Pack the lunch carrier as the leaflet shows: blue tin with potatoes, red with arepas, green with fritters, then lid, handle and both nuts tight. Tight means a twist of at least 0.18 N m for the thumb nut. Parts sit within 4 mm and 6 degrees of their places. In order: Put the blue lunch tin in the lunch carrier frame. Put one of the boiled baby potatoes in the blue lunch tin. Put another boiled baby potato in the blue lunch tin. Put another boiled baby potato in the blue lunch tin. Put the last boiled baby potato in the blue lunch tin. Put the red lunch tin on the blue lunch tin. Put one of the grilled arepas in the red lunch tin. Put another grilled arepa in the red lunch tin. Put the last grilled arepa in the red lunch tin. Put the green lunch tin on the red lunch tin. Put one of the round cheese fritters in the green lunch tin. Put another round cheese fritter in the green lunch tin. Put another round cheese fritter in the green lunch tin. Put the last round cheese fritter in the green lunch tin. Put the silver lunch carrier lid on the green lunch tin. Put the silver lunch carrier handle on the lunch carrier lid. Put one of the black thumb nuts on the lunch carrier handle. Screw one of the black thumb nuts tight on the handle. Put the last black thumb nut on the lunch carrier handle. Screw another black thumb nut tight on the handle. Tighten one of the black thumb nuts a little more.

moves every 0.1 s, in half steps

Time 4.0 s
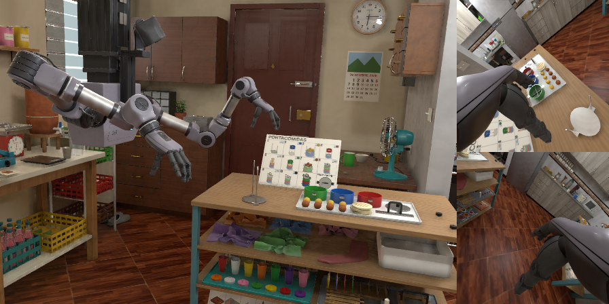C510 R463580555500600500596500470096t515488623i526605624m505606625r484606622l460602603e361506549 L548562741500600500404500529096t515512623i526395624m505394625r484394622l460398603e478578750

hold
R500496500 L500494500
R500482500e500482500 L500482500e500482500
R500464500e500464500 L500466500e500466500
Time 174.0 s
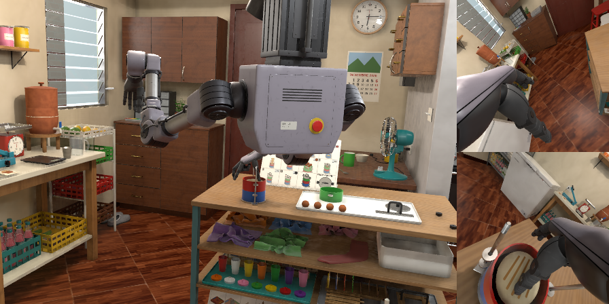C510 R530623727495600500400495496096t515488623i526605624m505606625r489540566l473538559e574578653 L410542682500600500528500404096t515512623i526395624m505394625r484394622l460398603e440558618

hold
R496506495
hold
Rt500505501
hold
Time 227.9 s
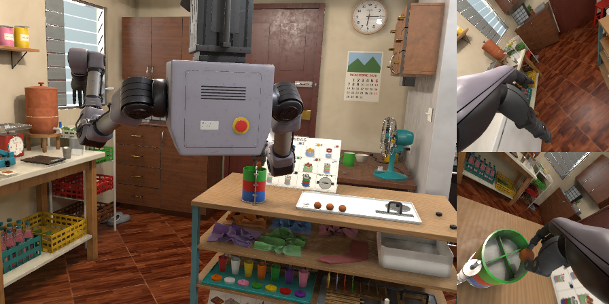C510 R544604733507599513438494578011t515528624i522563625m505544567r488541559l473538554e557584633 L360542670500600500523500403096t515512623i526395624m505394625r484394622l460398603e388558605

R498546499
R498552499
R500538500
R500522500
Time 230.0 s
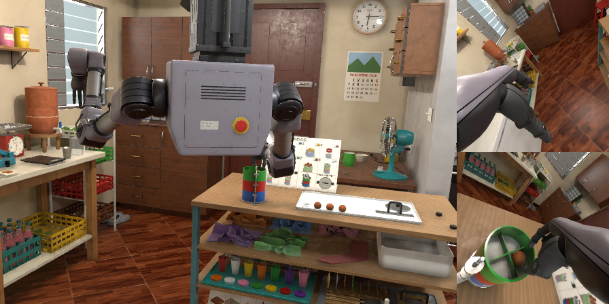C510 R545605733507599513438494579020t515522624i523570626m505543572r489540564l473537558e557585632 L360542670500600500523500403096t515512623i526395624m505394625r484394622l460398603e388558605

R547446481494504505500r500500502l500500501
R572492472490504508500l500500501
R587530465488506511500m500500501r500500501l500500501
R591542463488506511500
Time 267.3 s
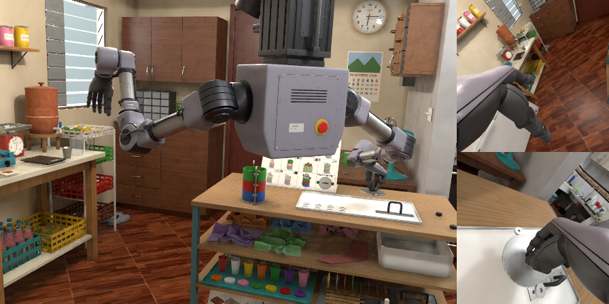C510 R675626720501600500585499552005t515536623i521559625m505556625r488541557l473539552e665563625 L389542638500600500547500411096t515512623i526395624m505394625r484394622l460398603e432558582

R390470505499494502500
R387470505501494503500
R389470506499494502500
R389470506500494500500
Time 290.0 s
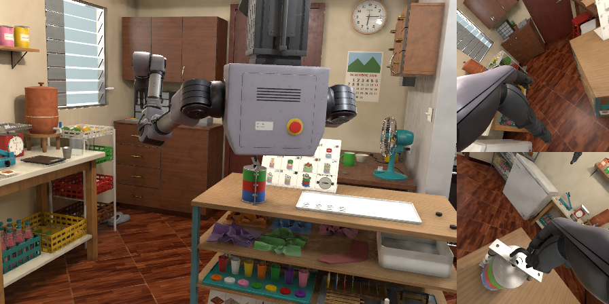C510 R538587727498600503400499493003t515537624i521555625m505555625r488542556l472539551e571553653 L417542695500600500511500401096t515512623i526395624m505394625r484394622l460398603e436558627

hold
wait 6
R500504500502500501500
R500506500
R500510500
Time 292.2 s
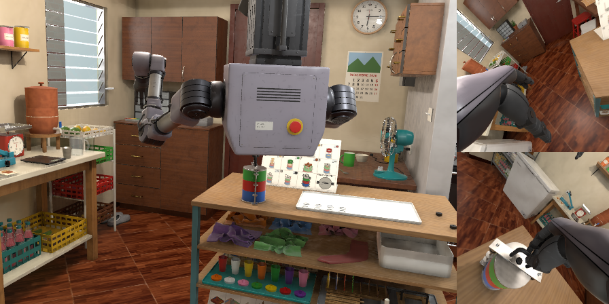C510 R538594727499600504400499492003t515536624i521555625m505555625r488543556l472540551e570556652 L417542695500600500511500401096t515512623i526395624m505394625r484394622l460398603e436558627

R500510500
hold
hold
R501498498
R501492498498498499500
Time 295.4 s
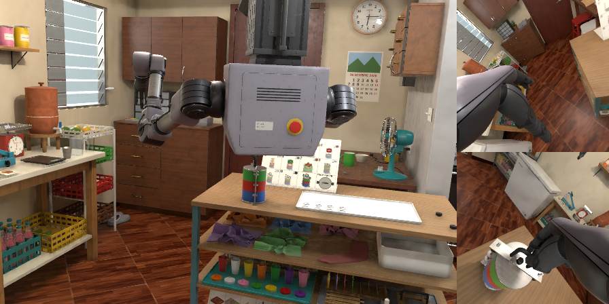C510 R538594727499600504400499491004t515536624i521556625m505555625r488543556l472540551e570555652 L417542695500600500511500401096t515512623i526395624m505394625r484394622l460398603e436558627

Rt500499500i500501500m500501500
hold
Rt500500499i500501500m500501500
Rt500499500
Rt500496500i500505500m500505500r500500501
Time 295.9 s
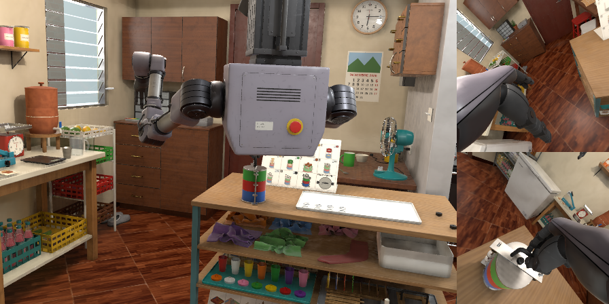C510 R538595727499600504400499491009t515534624i521558626m505557626r488543556l472540551e570556652 L417542695500600500511500401096t515512623i526395624m505394625r484394622l460398603e436558627

Rt500492500i501509499m500511499r500498505l500499504
Rt500494500m500509499r500497506l501497505
Rt500497500m500505500r500498507l501498506
Rr500499505l500499504
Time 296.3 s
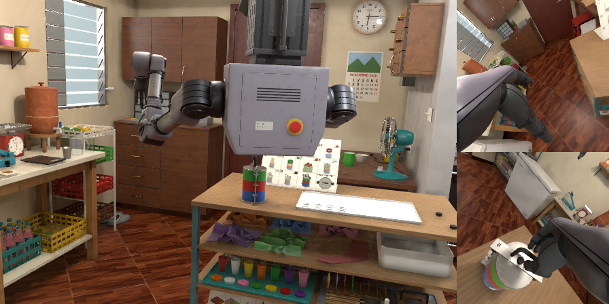C510 R538595727499600504400499491024t515527624i522566625m505567625r489540562l473538556e570556652 L417542695500600500511500401096t515512623i526395624m505394625r484394622l460398603e436558627

Rr500500504l500500503
R503486499m500499500
R510460500500504500500l500500501
R534456499500514500500
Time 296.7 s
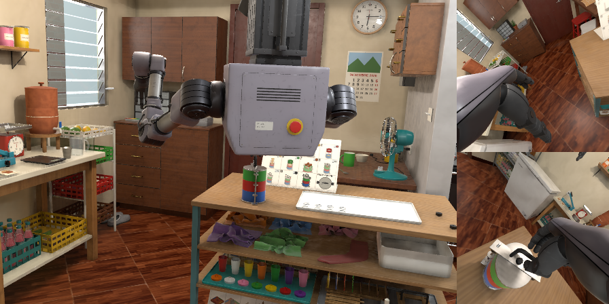C510 R539591726499600504400499492024t515527624i522567625m505566625r489540566l473538559e571556652 L417542695500600500511500401096t515512623i526395624m505394625r484394622l460398603e436558627

R570480497499526502500
R598510492499536502500
R611520491499540502500
R608524491499540502500
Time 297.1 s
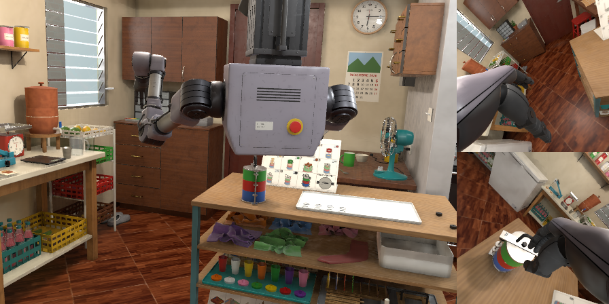C510 R557590725499600504401498515024t515527624i522567625m505566625r489540566l473538559e581568648 L417542695500600500511500401096t515512623i526395624m505394625r484394622l460398603e436558627

R607524493499540502500
R605524492498538499500
R608526491498540499500
R604524489499540502500
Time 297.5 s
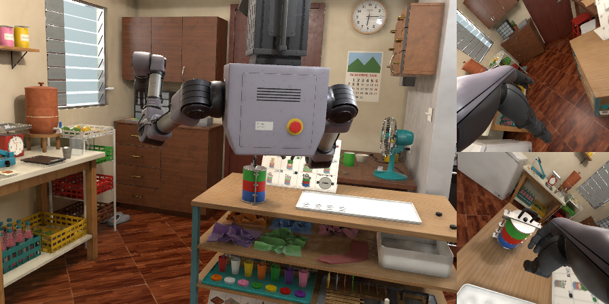C510 R579595723500600504410498543024t515527624i522567625m505566625r489540566l473538559e596578641 L417542695500600500511500401096t515512623i526395624m505394625r484394622l460398603e436558627

R604524486499540502500
R605524485500540500500
R603524484500540500500
R603524481500538500500
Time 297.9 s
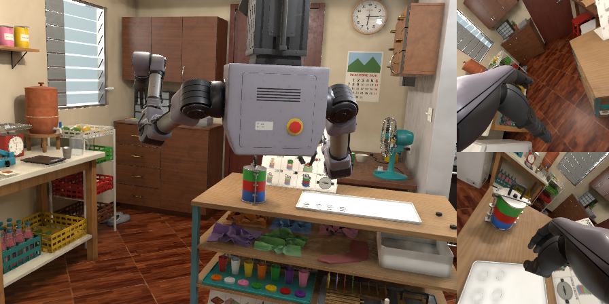C510 R601600720500600503426498567024t515527624i522567625m505566625r489540566l473538559e614585631 L417542695500600500511500401096t515512623i526395624m505394625r484394622l460398603e436558627

R598524480500538500500
R598524477500540500500
R600524474500540500500
R599522473500538500500
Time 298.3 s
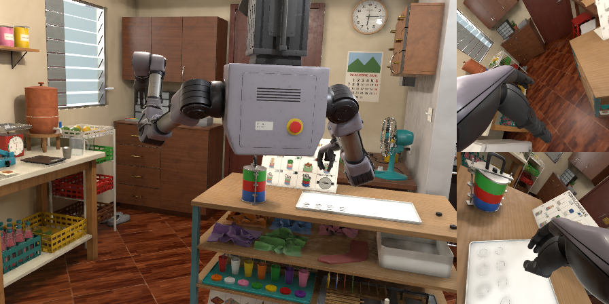C510 R622605715501600503448498585024t515527624i522567625m505566625r489540566l473538559e630586619 L417542695500600500511500401096t515512623i526395624m505394625r484394622l460398603e436558627

R597524472500538500500
R596524469499540502500
R595524468499540502500
R598524467500540500500
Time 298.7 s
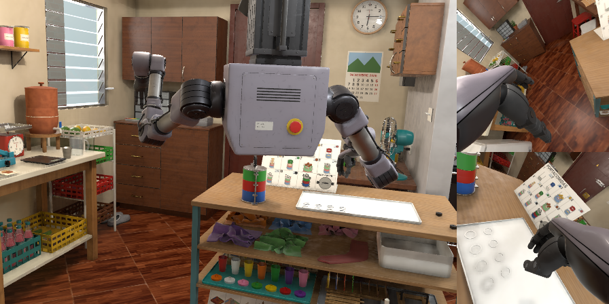C510 R642610709500600502474498597024t515527624i522567625m505566625r489540566l473538559e646583607 L417542695500600500511500401096t515512623i526395624m505394625r484394622l460398603e436558627

R596524466500540500500
R599524466500540500500
R594522465500538500500
R593522464500538500500
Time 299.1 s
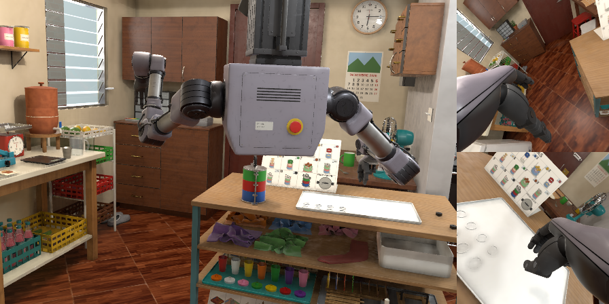C510 R663614701501600502503498600024t515527624i522567625m505566625r489540566l473538559e658576595 L417542695500600500511500401096t515512623i526395624m505394625r484394622l460398603e436558627

R594524462500540500500
R595524461500540500500
R593524460500540500500
R590524457500540500500
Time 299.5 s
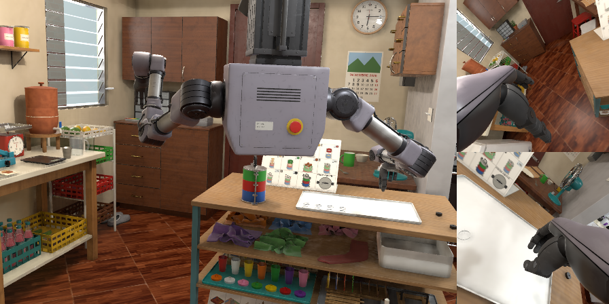C510 R682619693500600501531498595024t515527624i522567625m505566625r489540566l473538559e665567587 L417542695500600500511500401096t515512623i526395624m505394625r484394622l460398603e436558627

R590524453500540500500
R589522452498540499500
R591522448498540499500
R588524446500540500500
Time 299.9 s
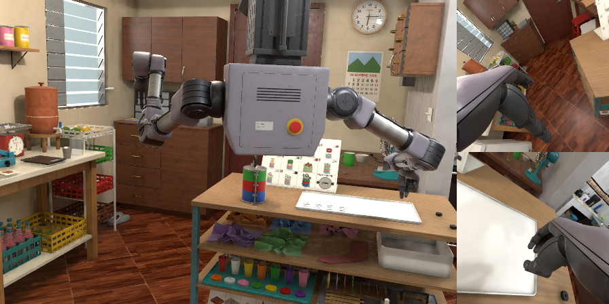C510 R701624683501600501557499582024t515527624i522567625m505566625r489540566l473538559e670560583 L417542695500600500511500401096t515512623i526395624m505394625r484394622l460398603e436558627

R589524445500540500500
R587524443500540500500
R587524443500540500500
R586524442498540499500
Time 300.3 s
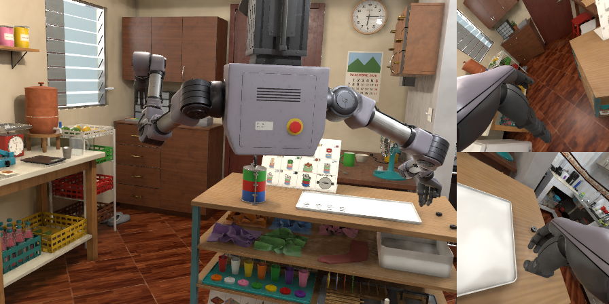C510 R719629671500600501578499563024t515527624i522567625m505566625r489540566l473538559e671558581 L417542695500600500511500401096t515512623i526395624m505394625r484394622l460398603e436558627

R587524441497540501500
R583524443500538500500
R582524444500538500500
R563530458498530499500
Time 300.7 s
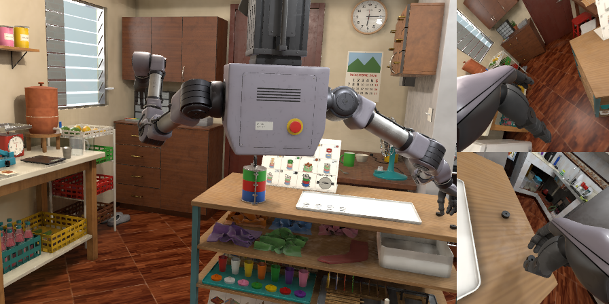C510 R737634659499600501592500538024t515527624i522567625m505566625r489540566l473538559e669562583 L417542695500600500511500401096t515512623i526395624m505394625r484394622l460398603e436558627

R536538476498518499500
R510536492
R501518498
hold
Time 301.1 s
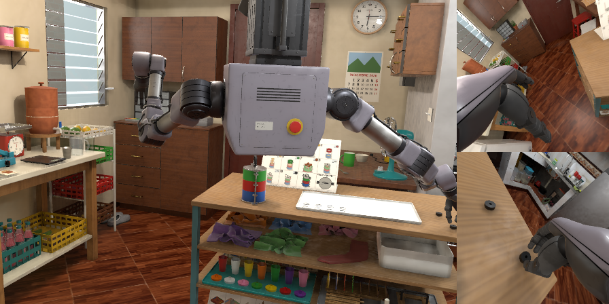C510 R741640655499600500595501531024t515527624i522567625m505566625r489540566l473538559e664569589 L417542695500600500511500401096t515512623i526395624m505394625r484394622l460398603e436558627

R500500500
hold
hold
hold
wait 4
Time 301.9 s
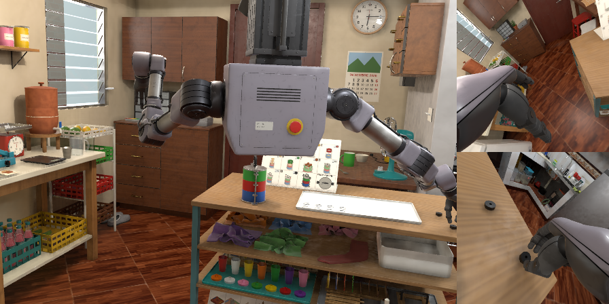C510 R741640655500600500595500531024t515527624i522567625m505566625r489540566l473538559e664569589 L417542695500600500511500401096t515512623i526395624m505394625r484394622l460398603e436558627

R501514503t500498500i500502500m500503500
R501528503t500494500i501506500m500507500
R499532502
R502524501
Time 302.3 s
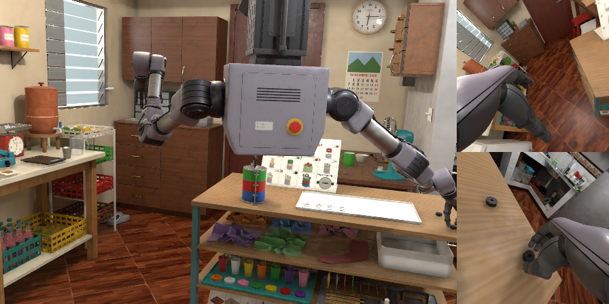C510 R741645656499600500595501531034t515522624i523572625m505572625r489540566l473538559e661572593 L417542695500600500511500401096t515512623i526395624m505394625r484394622l460398603e436558627

R502514501
hold
hold
hold
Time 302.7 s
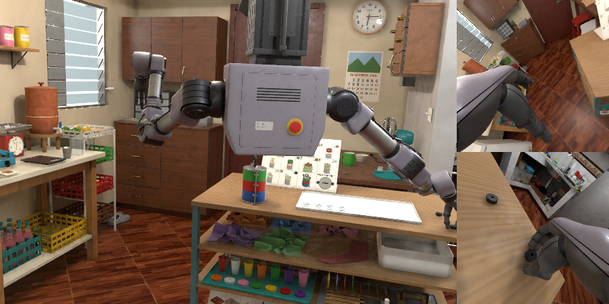C510 R742646656500600500595500531036t515521624i523573625m505573625r489540566l473538559e660573595 L417542695500600500511500401096t515512623i526395624m505394625r484394622l460398603e436558627

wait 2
Rt500503500i500498500m500497500
Rt500506500i499495500m500493500
Rt500509500i499492500m500491500
Rt500509500i499490500m500495500
Rt500503500i500496500m500495500
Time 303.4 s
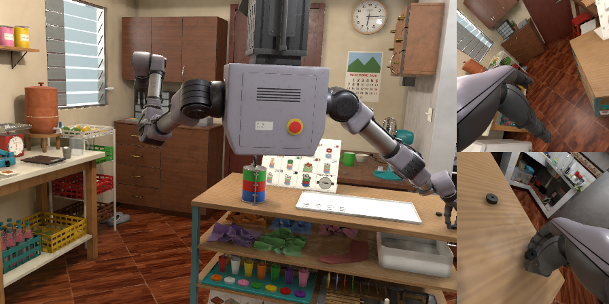C510 R742646656500600500595500531021t515529624i522565625m505565625r489540566l473538559e660573595 L417542695500600500511500401096t515512623i526395624m505394625r484394622l460398603e436558627

Rt501503499i500499500m500497499
Rt502516495i500494498m500492497r500500498l500500498
Rt503528489i499488495m500488494r500500497
R500486500t503530488i499485495m500486494r500500497l500500497
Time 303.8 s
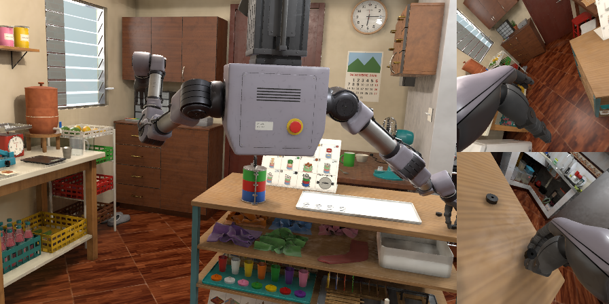C510 R742646656500600500595500531018t515531623i522565625m505563625r489540564l473538558e660573595 L417542695500600500511500401096t515512623i526395624m505394625r484394622l460398603e436558627

R501460503500498500500t503529488i499484494m500485493r500500497
R495440514500490500500i499483494r500500497l500500498
R486434531500476500500i499484495r500500497l500500498
R478442546500466500500t504527489m500486494r500501497l500500498
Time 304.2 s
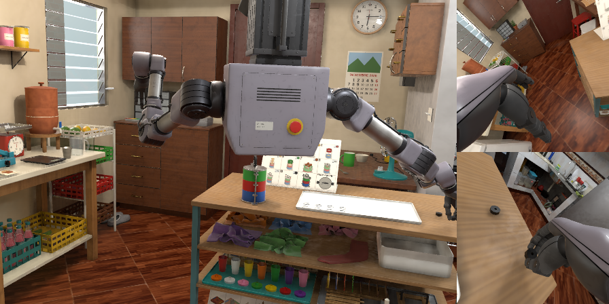C510 R740636659500600500592500538017t514531623i522564625m505563625r489540560l473538555e666566588 L417542695500600500511500401096t515512623i526395624m505394625r484394622l460398603e436558627

R478454550500462500500
R478462553500462500500t504525490i499486495m500487494r500501497l500501498
R478466553500462500500t503524491m500488495r500501498
R477466552501460503500t503523491r500501498l500501498
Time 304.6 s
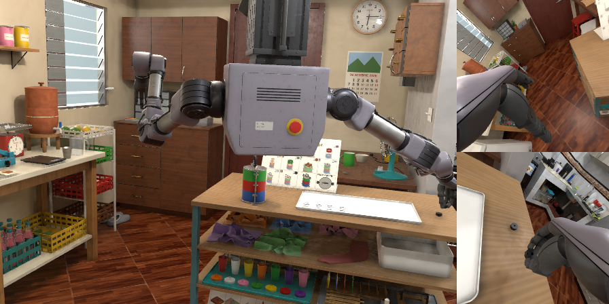C510 R736627670501600500579499562017t515531623i522564625m505563625r488542557l473538553e668562590 L417542695500600500511500401096t515512623i526395624m505394625r484394622l460398603e436558627

R476466546501462503500t503523492i499487496r500501499
R472466544500462500500l500501499
R468466543500462500500m500489496
R467466541500462500500t503522492i499488496l500501499
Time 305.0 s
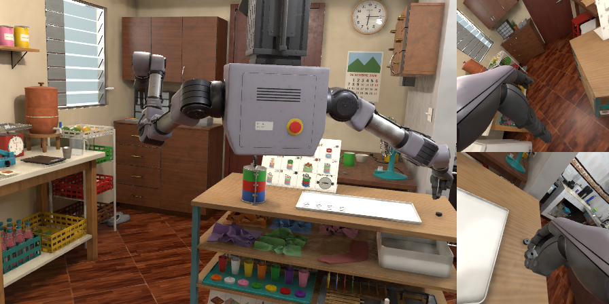C510 R730621679500600500558500581018t515531624i522564625m505563625r488543556l472539551e668560594 L417542695500600500511500401096t515512623i526395624m505394625r484394622l460398603e436558627

R467466538500462500500
R462468534500462500500
R460466533502462501500
R457466531502460501500
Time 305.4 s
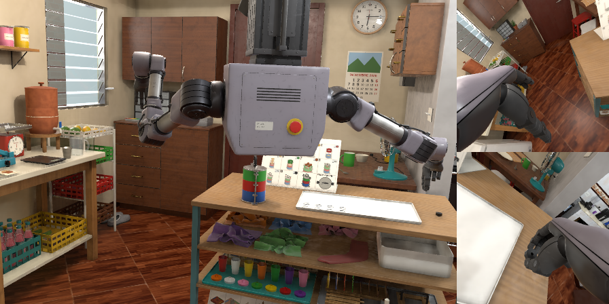C510 R722614687501600500534500594018t515531624i522564625m505563625r488543556l472540551e669557597 L417542695500600500511500401096t515512623i526395624m505394625r484394622l460398603e436558627

R456466528499462502500
R455466527499462502500
R454466529500462500500
R453466526500460500500
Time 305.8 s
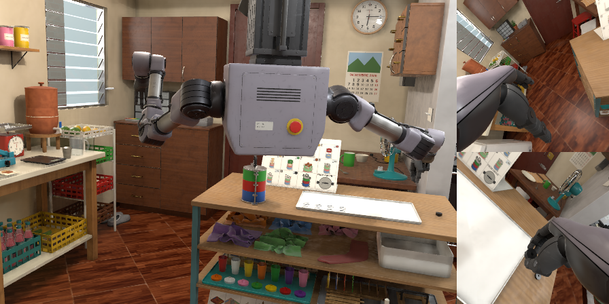C510 R713606693501600500507500600018t515531624i522564625m505563625r488543556l472540551e668556601 L417542695500600500511500401096t515512623i526395624m505394625r484394622l460398603e436558627

R450466524499460502500
R450466524499462502500
R446466521500462500500
R446468519500462500500
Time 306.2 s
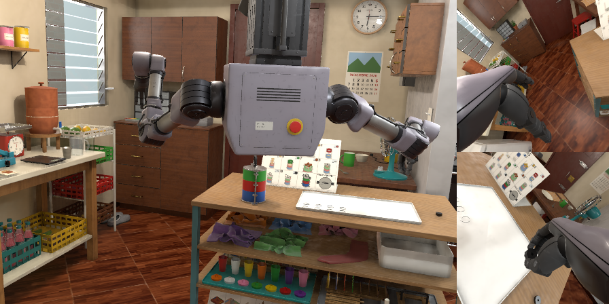C510 R702599698501600500478500598018t515531624i522564625m505563625r488543556l472540551e666555607 L417542695500600500511500401096t515512623i526395624m505394625r484394622l460398603e436558627

R443468516499462502500
R441466515499462502500
R440468513500462500500
R437466510500462500500
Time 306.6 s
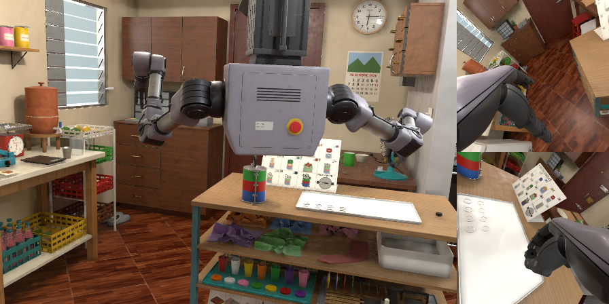C510 R690593701501600500452500588018t515531624i522564625m505563625r488543556l472540551e663555612 L417542695500600500511500401096t515512623i526395624m505394625r484394622l460398603e436558627

R434466508499462502500
R432468507499462502500
R429466505499462502500
R430468503499462502500t503521492
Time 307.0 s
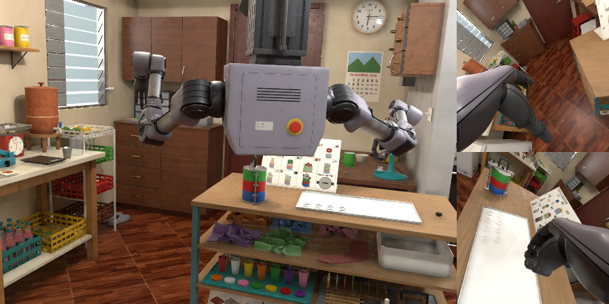C510 R676585703501600500430500571018t515531624i522564625m505563625r488543556l472540551e660556618 L417542695500600500511500401096t515512623i526395624m505394625r484394622l460398603e436558627

R434470504499464502500
R442474504499468502500
R457480502500478500500
R476488500500488500500
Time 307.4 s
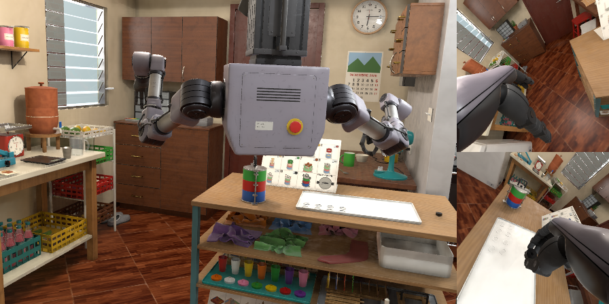C510 R664580704501600500416500554018t515531624i522564625m505563625r488543556l472540551e656556623 L417542695500600500511500401096t515512623i526395624m505394625r484394622l460398603e436558627

R490494500499494502500
hold
Rt502522492m500489495
hold
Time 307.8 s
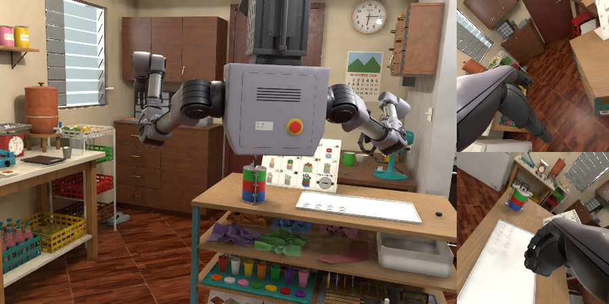C510 R663579704500600500414500552018t515531623i522564625m505563625r488543556l472540551e655556624 L417542695500600500511500401096t515512623i526395624m505394625r484394622l460398603e436558627

B499499502
B498497508
B496493518
B493489528
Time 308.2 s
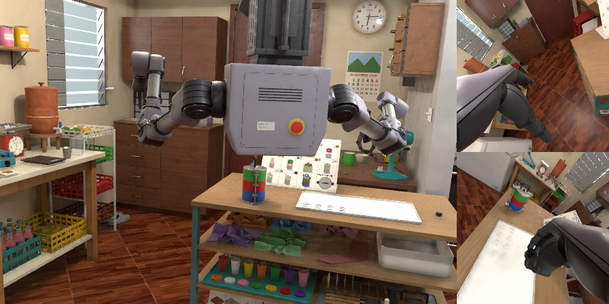C510 R661579706500600500413500550017t515531623i522564625m505563625r488543556l472540551e655556626 L415542692500600500513500401096t515512623i526395624m505394625r484394622l460398603e436558624

B491484537
B489481544
B488478552
B486475560
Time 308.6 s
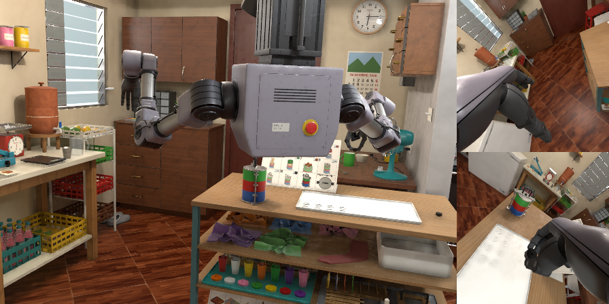C510 R649579717500600500408500538017t515531623i522564625m505563625r488543556l472540551e654556637 L407542672500600500525500403096t515512623i526395624m505394625r484394622l460398603e437558608

B485472566
R500500500 B484470572
B483468576
B482466581
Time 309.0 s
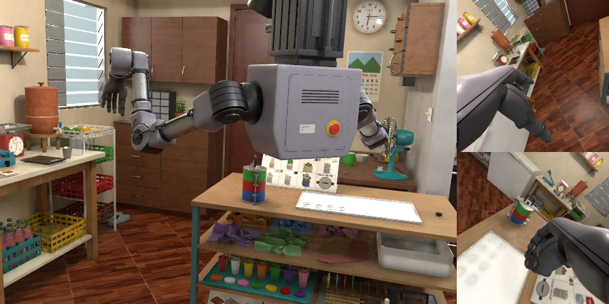C510 R628579731500600500402500519017t515531623i522564625m505563625r488543556l472540551e648556654 L400542638500600500545500410096t515512623i526395624m505394625r484394622l460398603e442558581

B481465584
B481464585
B481464585
B481464585
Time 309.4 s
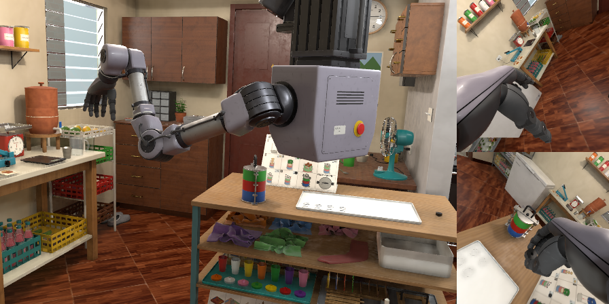C510 R599579743500600499400500494017t515531623i522564625m505563625r488543556l472540551e638556673 L401542596500600500565500424096t515512623i526395624m505394625r484394622l460398603e456558551

B482465582
B483467579
B484469575
B484470571
